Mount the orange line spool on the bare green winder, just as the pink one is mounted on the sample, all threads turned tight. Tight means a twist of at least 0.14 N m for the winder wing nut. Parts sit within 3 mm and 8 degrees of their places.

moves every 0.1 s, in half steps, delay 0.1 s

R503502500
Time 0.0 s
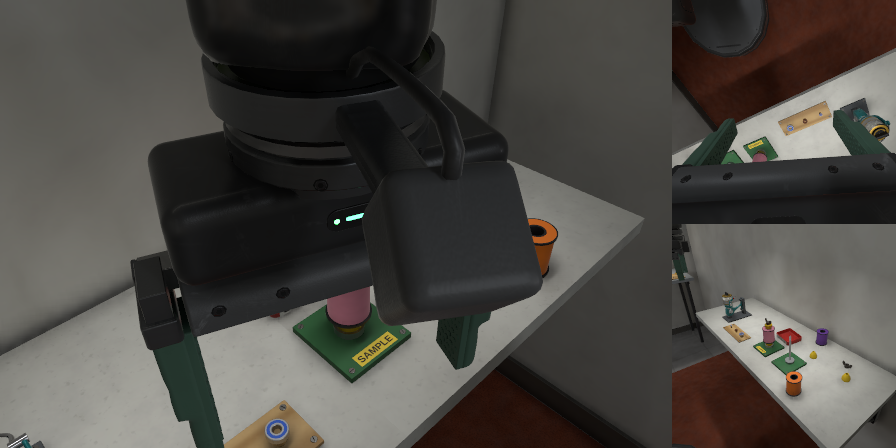C537 R498556289500600500407500464110e581468262

B504499500
B514495500
B527490500
B540486500
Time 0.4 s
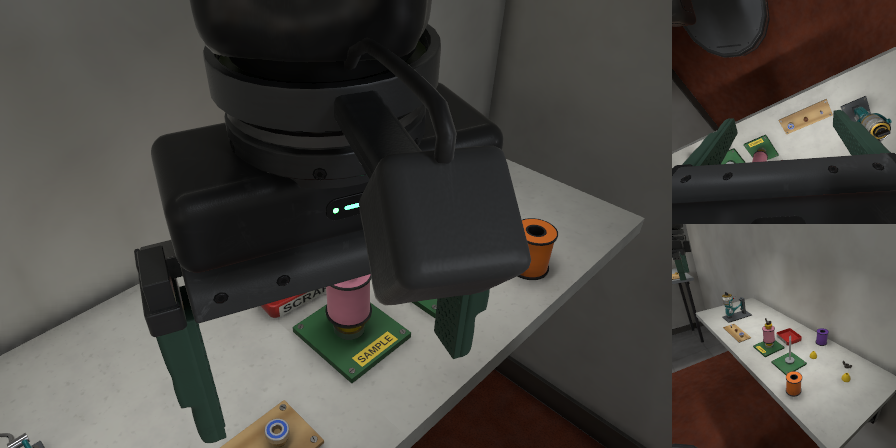C537 R498556292500600500407500464110e581468264

R501502508 B549483500
B554481500
B555480500
B553481500
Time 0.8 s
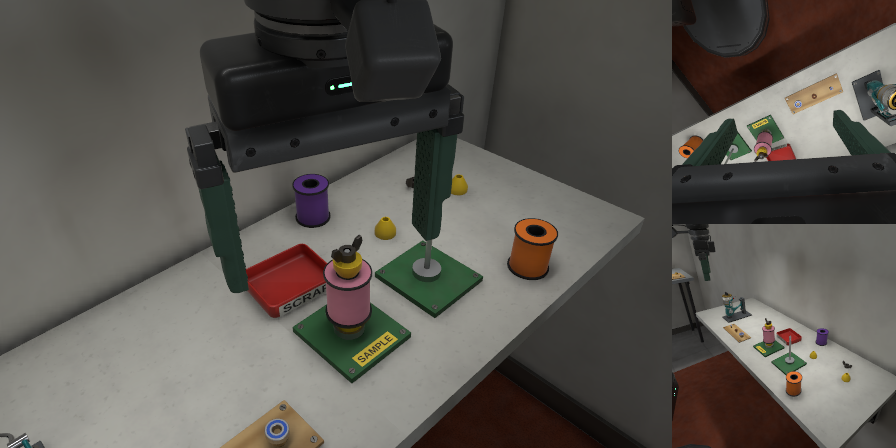C537 R498556317500600500407500464110e581468286

B547483500
B538487500
B526491500
B512495500
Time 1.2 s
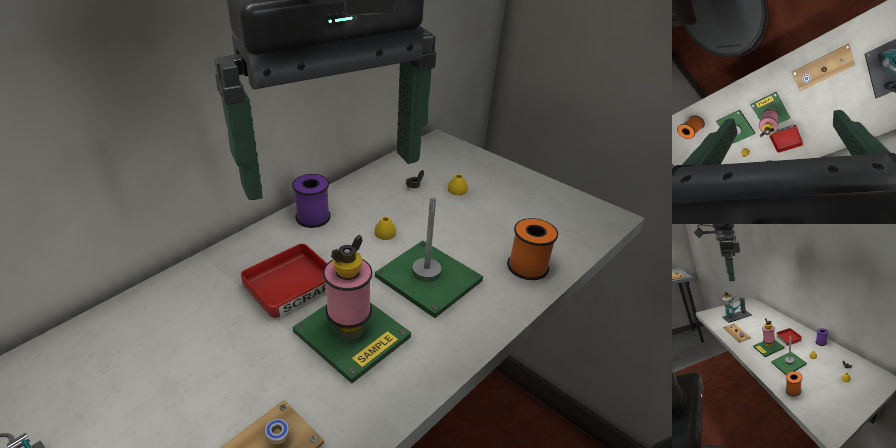C537 R497556338500600500407500464110e580468308

hold
hold
hold
hold
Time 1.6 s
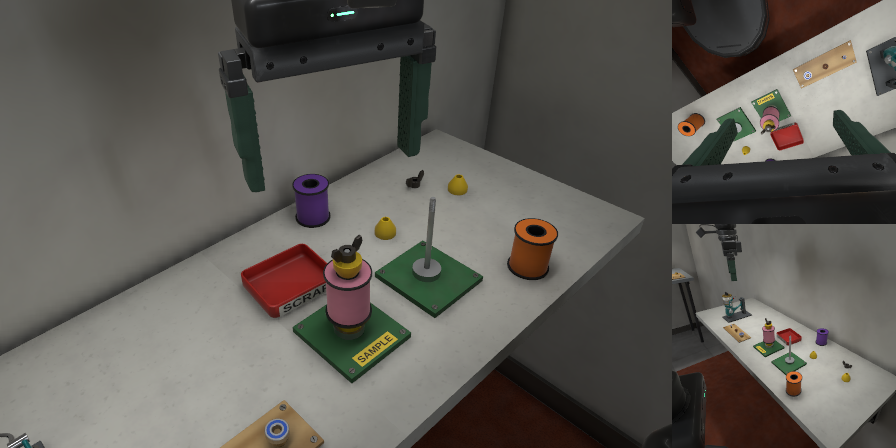C537 R497556338500600500407500464110e580468311

hold
hold
R510524531496506499495
R514546564490510498488
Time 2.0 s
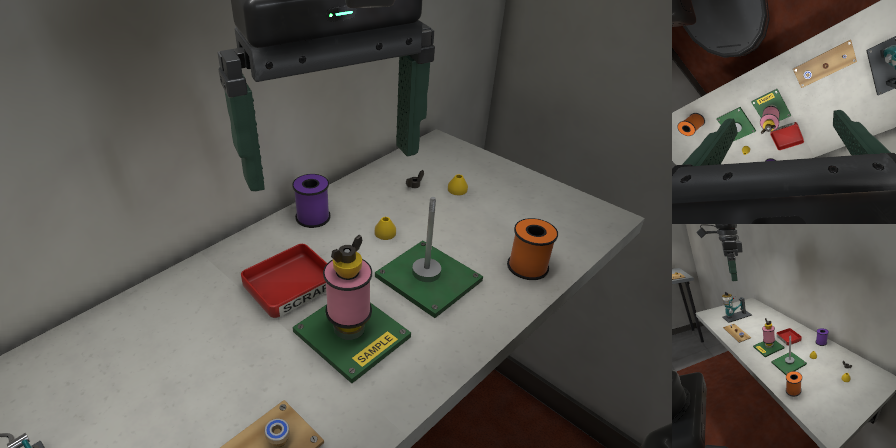C537 R497556339500600500406500465110e580468311

R516558582488512496500
R519560584488514496482
R521562585488514496500
R521560585488514496493
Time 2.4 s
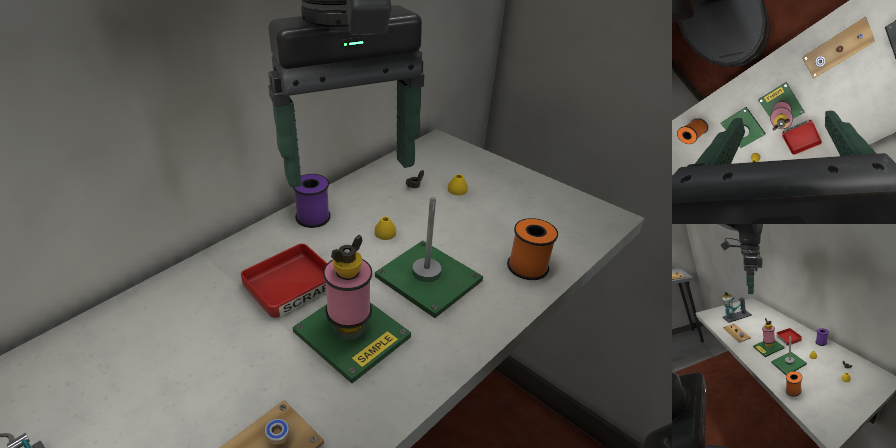C537 R501569357502599490403500474092e572470319

R519560584488514496500
R519562584487514498494
R519562584487514498500
R519560584487514498493
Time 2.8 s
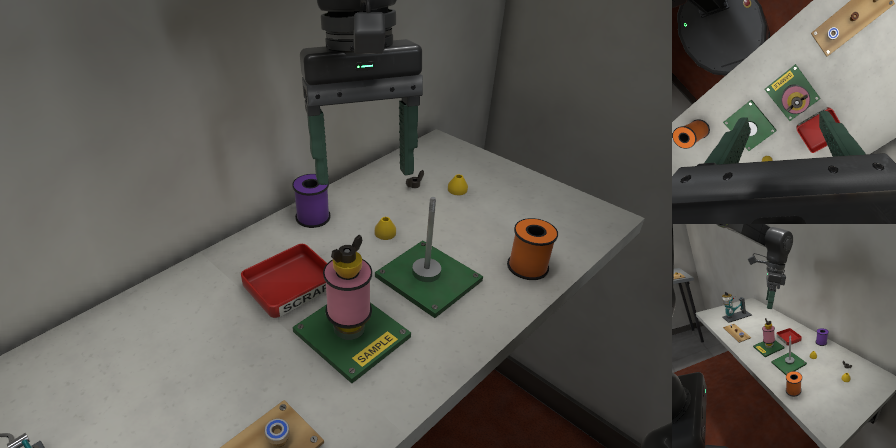C537 R505583376503598479401500485079e562477333

R519560584488514499500
R519562584488514499494
R519560584487514498500
R519560584487514501494
